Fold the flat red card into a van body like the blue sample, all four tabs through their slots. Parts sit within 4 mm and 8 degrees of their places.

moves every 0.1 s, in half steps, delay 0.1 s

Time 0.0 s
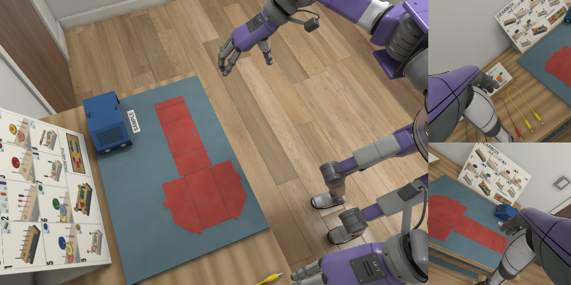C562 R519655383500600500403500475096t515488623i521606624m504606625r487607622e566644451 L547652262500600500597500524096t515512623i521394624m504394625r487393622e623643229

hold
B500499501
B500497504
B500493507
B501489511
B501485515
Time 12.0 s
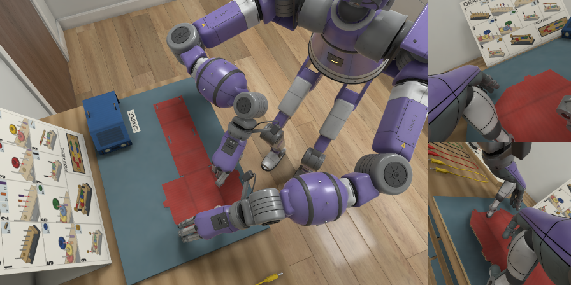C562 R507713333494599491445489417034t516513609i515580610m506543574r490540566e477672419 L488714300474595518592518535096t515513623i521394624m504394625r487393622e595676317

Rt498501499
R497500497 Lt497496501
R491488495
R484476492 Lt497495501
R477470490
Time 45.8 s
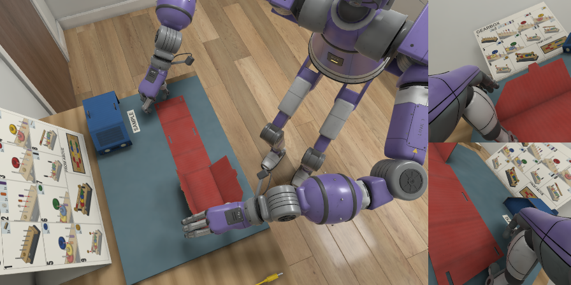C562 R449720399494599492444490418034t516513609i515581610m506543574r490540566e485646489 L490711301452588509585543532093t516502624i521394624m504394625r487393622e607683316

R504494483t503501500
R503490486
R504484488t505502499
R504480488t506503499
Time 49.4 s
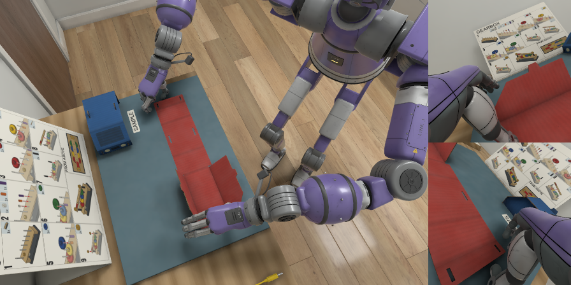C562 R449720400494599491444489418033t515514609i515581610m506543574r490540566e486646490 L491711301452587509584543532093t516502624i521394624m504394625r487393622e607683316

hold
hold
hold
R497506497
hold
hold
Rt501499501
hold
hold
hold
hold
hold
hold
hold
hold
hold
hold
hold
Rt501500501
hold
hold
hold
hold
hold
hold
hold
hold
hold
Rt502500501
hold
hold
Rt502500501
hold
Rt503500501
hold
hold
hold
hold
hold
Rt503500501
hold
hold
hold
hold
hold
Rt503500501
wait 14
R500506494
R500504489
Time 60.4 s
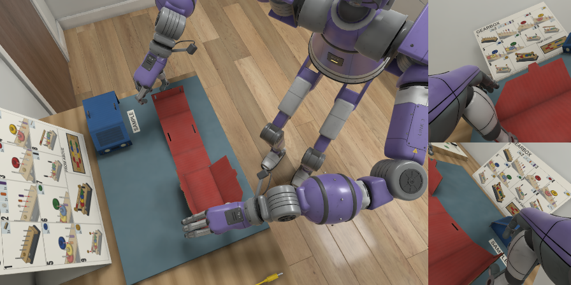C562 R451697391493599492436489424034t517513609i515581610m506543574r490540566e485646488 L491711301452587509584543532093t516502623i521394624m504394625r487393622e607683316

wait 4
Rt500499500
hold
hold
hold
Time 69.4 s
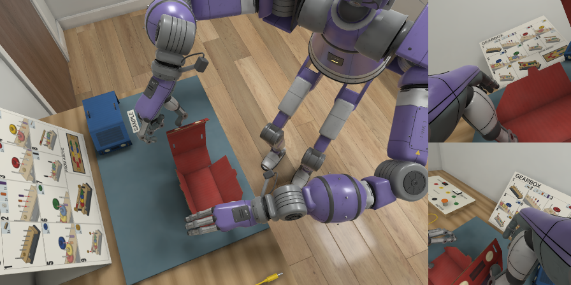C562 R472663335522595478423503436034t515513609i515581610m506543574r490540566e472652427 L492710301440580504577557530091t516500624i521394624m504394625r487393622e613689318

R511518452504500490500 L501522502497500510500
R508512471504500494500 L499524503499500507500
hold
Lt500507499
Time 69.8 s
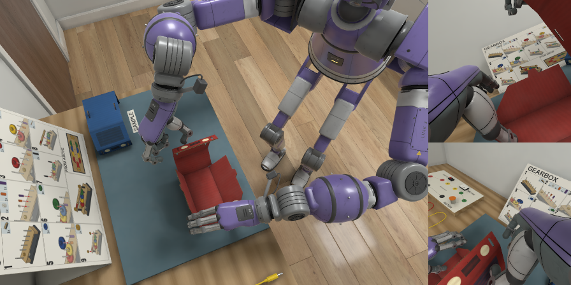C562 R474666328528594481424510436034t515513609i515581610m506543574r490540566e473652420 L493709302436577504574561528091t516500625i521394624m504394625r487393622e615690318

hold
hold
Rt500499503i500502504m500500503r500500501
Rt503493510i501510512m499504520r500498512
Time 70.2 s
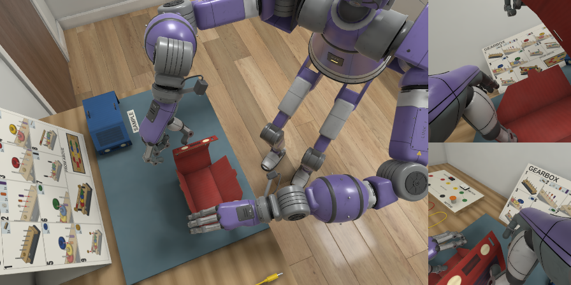C562 R474666328528594481424510436034t515513610i515581611m506543575r490540566e473652420 L493709302436577503574561528090t516500625i521394624m504394625r487393622e615690318

Rt501484514i503519514m498525542r499509538 Lt501507499
Rt498478510i504521508m498549545r498538553
Rt499483504i505511503m499557529r498564541
Ri504504500m500536509r499557518
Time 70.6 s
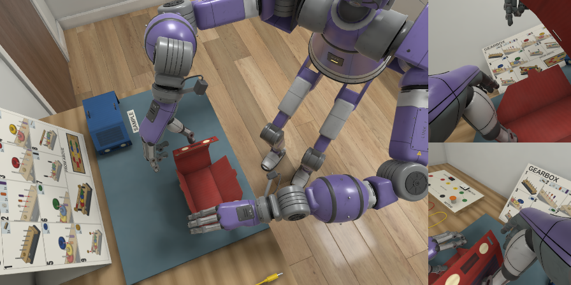C562 R474666328528594481424510436089t515492624i519605624m504587625r488573621e473652421 L493709302436577503574561528090t516499625i521394624m504394625r487393622e615690318

Rt500496499i502501500m500519500r500528501
Rr500511498
hold
hold
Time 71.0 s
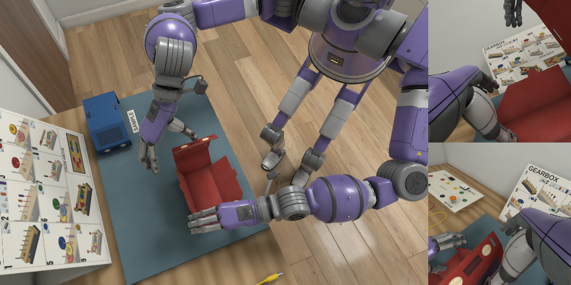C562 R474666328528594481424510436096t515488623i521605624m504606625r488605622e473652421 L493709302436577503574561528090t516499625i521394624m504394625r487393622e615690318

hold
hold
hold
Lt501507499
hold
hold
hold
hold
Lt502508499
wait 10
R497512497503502497500t500503501i500498501m500497500r500498500
R497524497507506495500t500505502i500495501r500497500
R496540495510510492500t500507502m500499500r500495500 Lt501508499
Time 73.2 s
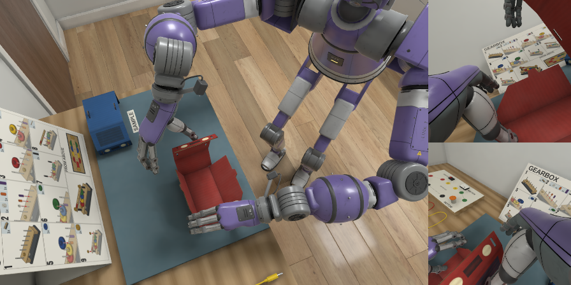C562 R474667328529594482423512437096t515489623i521605625m504604625r488605621e474652420 L493709302436577503574561528090t517499624i521394624m504394625r487393622e615690318

R495548493513510490500t500506501m500501500r500494500
R498552494516510491500
R501552497515510494500i500504499
R502552499514510497500
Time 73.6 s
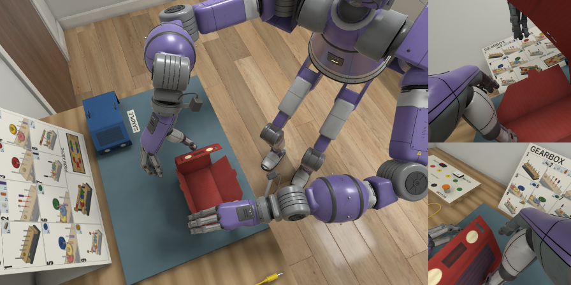C562 R474677327534593489420522445090t515496624i521596627m504605625r488599621e475655417 L493709302436577503574561528090t517500624i521394624m504394625r487393622e615690318

R503550501514510497500
R505548502514508498500
R503544503515506500500t500501500
R503542503516504502500
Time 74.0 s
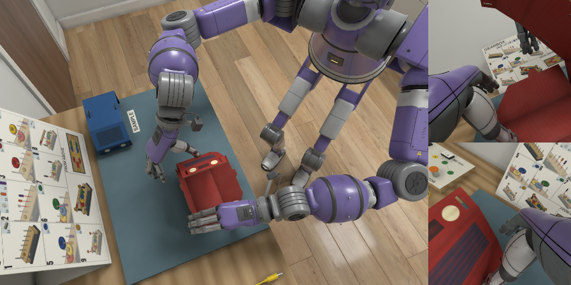C562 R476687328535594496417529452092t515496624i521600626m504605625r488599621e476657414 L493709302436577503574561528091t517500625i521394624m504394625r487393622e615690318

R504540500517504504500r500499500
R503538501519502503500 L496524502
R503532501519500503500
R501530502520500501500m500499500
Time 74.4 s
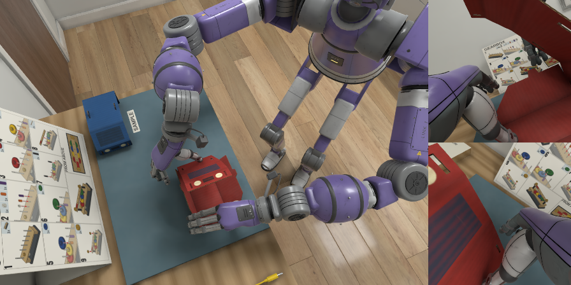C562 R476694329533594507415533458091t515496624i521601626m504605625r488598621e478658410 L493709302436577503574561528090t517500625i521394624m504394625r487393622e615690318

R500528500516500496500
R498522501511500491500
R498516501507500491500i500499499
R497510499
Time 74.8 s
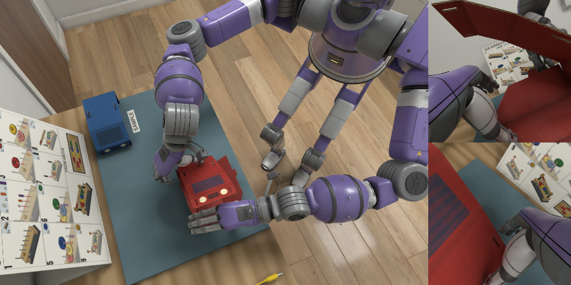C562 R477699330536592517417540462091t514496624i521600626m504604625r488598621e480658406 L493709302436577503574561528091t517500625i521394624m504394625r487393622e615690318

R497506499
hold
hold
hold
hold
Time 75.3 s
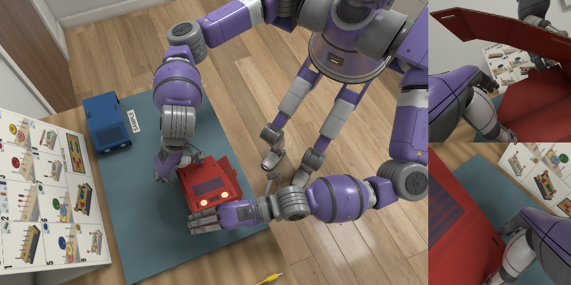C562 R477699330537591517417541462089t514496624i521595627m504604625r488598621e480659406 L493709302436577503574561528091t517500625i521394624m504394625r487393622e615690318

Lt502508498
hold
hold
Lt502509499
Lt503509499
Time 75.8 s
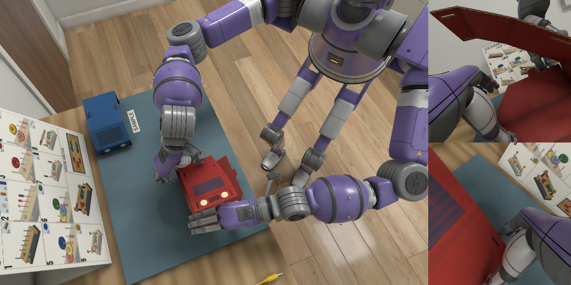C562 R477699330537591517417541462089t514496624i521595627m504604625r488598621e480659406 L493709301436577503574561528091t517500624i521394624m504394625r487393622e615690318

Lt502508499
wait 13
R501504502502500495500t501505501i500502499m500499500
R503504503506498487500t501519502i500494500m500495501
R506504500504490490500t502535500i500485501m500490501
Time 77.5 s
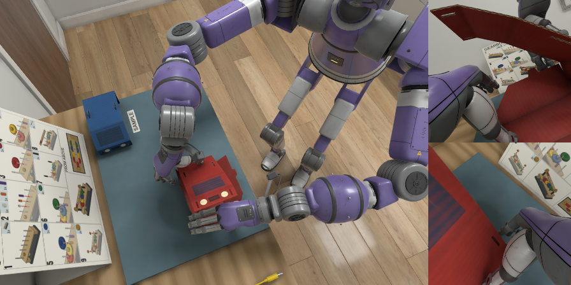C562 R478700331541589519419545462082t515500625i520592628m504602625r488598621e480659406 L493709301436577503574561528091t517500624i521394624m504394625r487393622e615690318

R507504495503482497500t503544495i500481500m500487501r500499500
R508502493500478500500t503534493i500486498m500489500r500498500
R507502491500478500500t503529488i500480492m500481497r500494500
R510506492500478500500t504525489i500476491m500475496r499489500
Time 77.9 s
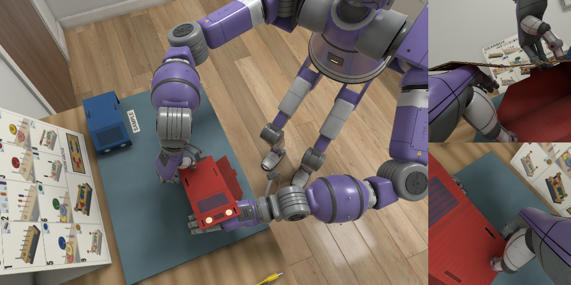C562 R479699330540588526426547452029t514535622i520573627m504586625r488595621e481658404 L493709302436577503574561528091t517500624i521394624m504394625r487393622e615690318

R510508492500478500500t503512496i500485496m500482498r499485500 L494520502
R510508492500484500500t502500501i501495500m500494501r500483500 L494510502
R510510494498490501500t502492503i501499500m500502501r500482500 L494496502t502508499
R511510495498494501500i501500500m500503501r500487500 L496484502
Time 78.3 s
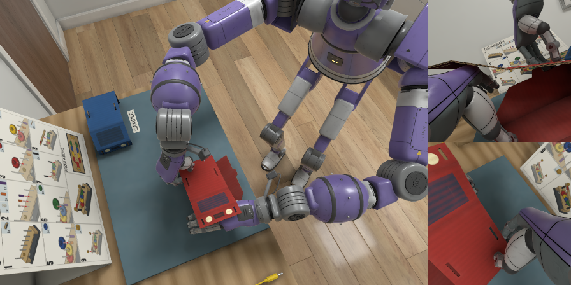C562 R480699330537588530432547444015t512538621i521567625m504570624r487575622e481658403 L493709302436577504575560528094t517503623i521394624m504394625r487393622e615690318

Rt503493503i500501500 L500476500
Rt503495502i500502501m500502501r500499500 L517476495499498498500t498504501
Rt502496501r500499500 L537486489501498491500t497504501
R502508499501500502500t502497501i500502500 L561490486502498484500t497503500
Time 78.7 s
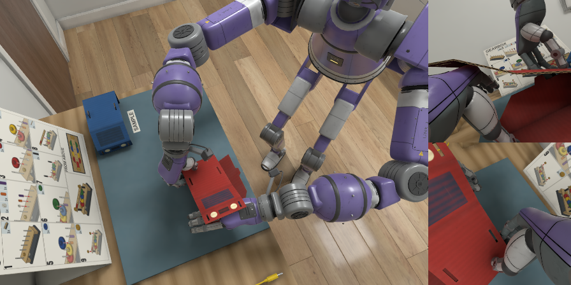C562 R481699329536588530433547443026t514530623i521568625m504573625r487569622e481658403 L496705301438578503576559529096t517511623i521394624m504394625r488393622e618689317

R502508499 L582488488501498480500
R503508497501498502500t502498501m500501500 L592490508500498483500t499501500
R505508496499496503500t502490501i500506501m500502500r500507500 L594496529499498487500
R506510493497496503500t502482501i500511501m500507500r500512500 L586500543497500488500
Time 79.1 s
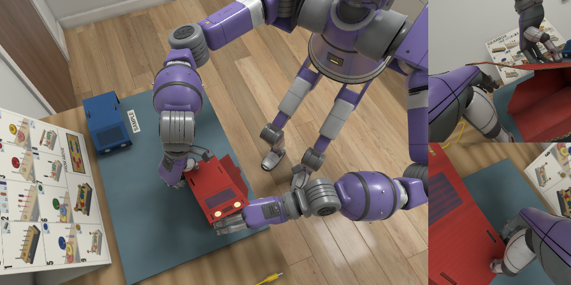C562 R481700328535589531433547442032t514525624i521571625m504574625r487570622e482658403 L514703302447585502581550531096t515512623i521394624m504394625r487393622e633685315

R506512493497496503500t502475500i500515501m500512500r500514500 L583502551495502489500e578484507
R505510491497496503500t502476498i500513500m500512500r500514500 L572504561493506488500
R503506492497494503500t501482498 L562506572490508487500
R502506495497494503500t500490498 L536506578488512486500
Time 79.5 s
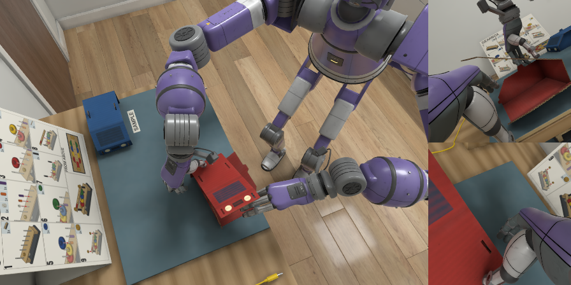C562 R482702327532590530434544439075t516497623i521587626m504587626r487587622e482659402 L530704314455589498586544525096t515512623i521394624m504394625r487393622e647683317

R502506495497496503500t500497499 L516506582487514484500
R501506497497496503500t500502500 L502506568490512487500
R503506497497496503500t500505501i500501500 L496504549493508492500
R502506499t500507501 L495502526496504495500
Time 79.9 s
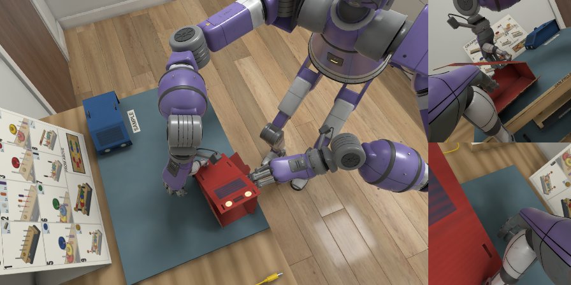C562 R482703326529591529435541436078t516495623i521588626m504588625r487588622e482659403 L532705328462592494591538516096t515512623i521394624m504394625r487393622e645685318

Rt500508501
Rt500508501
Rt499507500
Rt499506500
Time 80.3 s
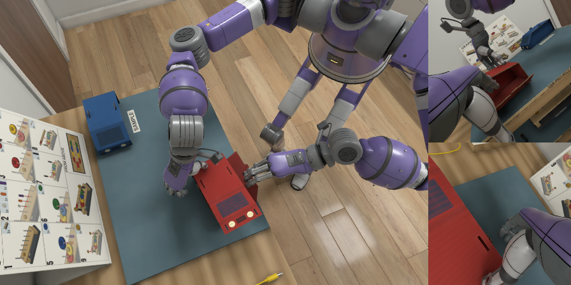C562 R482703326529591529435541436071t516502624i521588626m504588625r487588622e482660403 L532705329463593494592537515096t515512623i521394624m504394625r487393622e644685317

Rt499506500 Lt511493502i500495498m500498500
Rt499505500 Lt542467499i502485493m500490498r499495498
Lt559437483i504470481m500476494r498486495
Lt545415463i505471479m500462483r496472485
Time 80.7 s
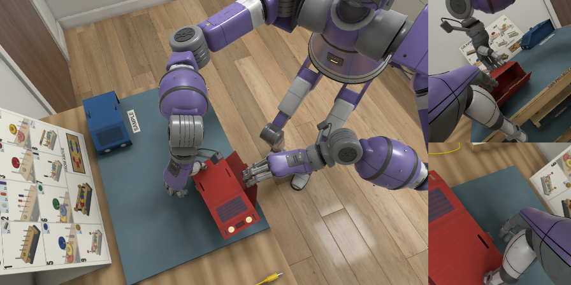C562 R482703326529591529435541436068t515505624i521588626m504588625r487588622e482660403 L532705329463593494592537515088t556483622i523379617m504382624r487387620e644685317

Rt499503501 Lt502414452i504476479m500465480r496470480
Rt499503501 Lt481443466i502489489m500483488
Lt485477487i501497497m500492492r499493494
Lt492496500m500501501
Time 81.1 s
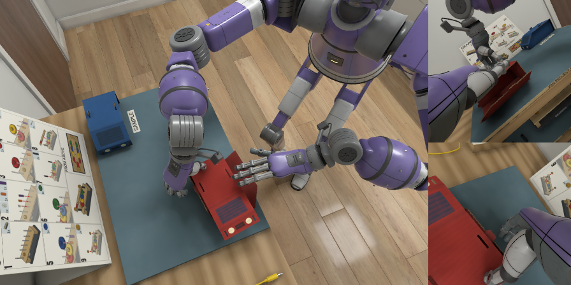C562 R482703326529591529435541436067t515506624i521588626m504588625r487588622e482660403 L532705329463593494592537515031t562400576i527357598m504350606r483358601e644685317

Lt495505508i501512511m501539520r501521515
Rt499502500 Lt488512514i502521517m501593509r504567518
Lt480517515i503521515m501604464r507598483
Lt478514509i501520512m501568442r506578447
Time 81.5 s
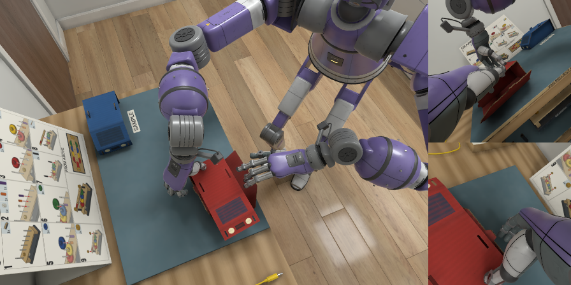C562 R482703326529591529435541436067t515506624i521588626m504588625r487588622e482660403 L532705329463593494592537515000t549411591i529377615m505440613r486427618e644685317

Lt484508504i500514507r504536441
Rt500501500 Lt493503500r501505468
Lt498503499i500503501m500500493
R500500500 Lt500503501m500499495r500500497
